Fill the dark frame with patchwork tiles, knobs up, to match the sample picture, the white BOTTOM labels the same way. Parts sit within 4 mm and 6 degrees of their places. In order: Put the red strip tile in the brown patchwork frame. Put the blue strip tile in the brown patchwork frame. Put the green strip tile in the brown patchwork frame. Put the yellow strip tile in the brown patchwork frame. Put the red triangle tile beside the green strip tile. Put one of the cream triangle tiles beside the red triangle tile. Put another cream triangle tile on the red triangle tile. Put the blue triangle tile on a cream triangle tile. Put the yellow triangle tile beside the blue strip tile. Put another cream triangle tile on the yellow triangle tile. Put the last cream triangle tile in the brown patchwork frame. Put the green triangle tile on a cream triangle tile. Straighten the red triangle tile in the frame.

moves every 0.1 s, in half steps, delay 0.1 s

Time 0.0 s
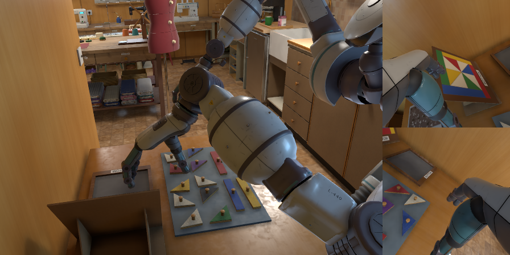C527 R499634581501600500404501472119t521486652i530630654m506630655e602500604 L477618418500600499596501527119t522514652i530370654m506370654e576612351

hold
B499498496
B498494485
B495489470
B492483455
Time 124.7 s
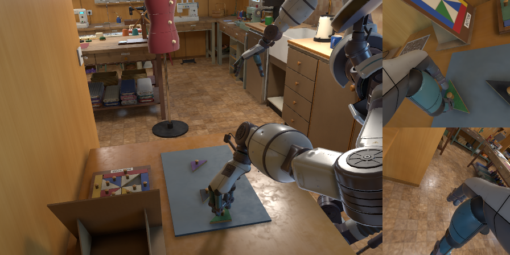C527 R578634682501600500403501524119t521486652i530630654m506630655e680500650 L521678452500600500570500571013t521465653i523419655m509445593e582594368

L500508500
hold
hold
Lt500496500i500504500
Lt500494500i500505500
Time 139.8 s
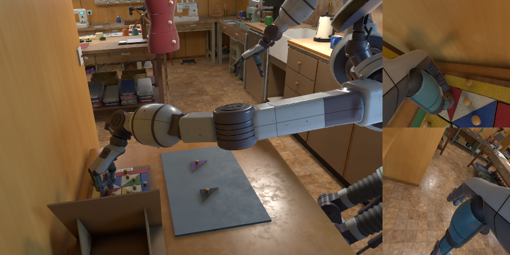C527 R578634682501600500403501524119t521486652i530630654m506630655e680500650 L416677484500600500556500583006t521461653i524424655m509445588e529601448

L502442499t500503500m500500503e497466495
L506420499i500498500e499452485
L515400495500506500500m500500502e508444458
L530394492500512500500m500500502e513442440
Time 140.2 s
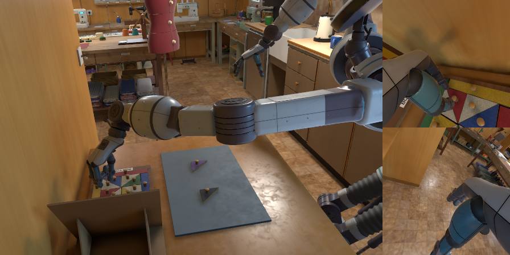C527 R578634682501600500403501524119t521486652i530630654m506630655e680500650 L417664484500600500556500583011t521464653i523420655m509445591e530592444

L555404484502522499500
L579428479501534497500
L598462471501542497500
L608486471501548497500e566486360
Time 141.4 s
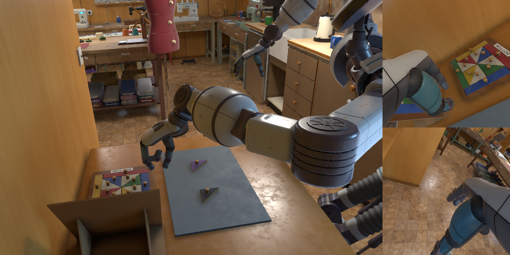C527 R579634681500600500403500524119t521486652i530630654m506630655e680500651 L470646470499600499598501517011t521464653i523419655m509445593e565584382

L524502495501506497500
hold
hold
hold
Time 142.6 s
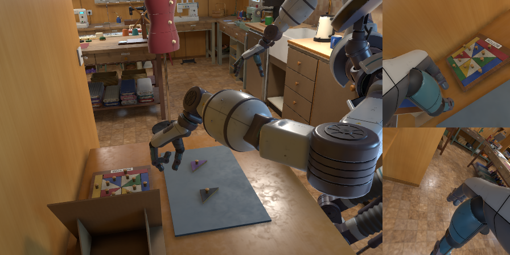C527 R578634682501600500403501524119t521486652i530630654m506630655e680500650 L477646469500600500599500511011t521464653i523419655m509445593e570585377

done
